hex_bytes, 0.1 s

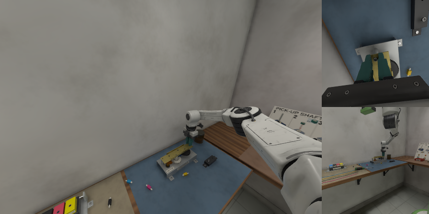R 210 548 640, 0 100 0, 53 0 -85, 17. Base. Camera 1531, 0 37 93, 100 0 0

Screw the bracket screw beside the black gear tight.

8008008007FC7FA556D26800800800
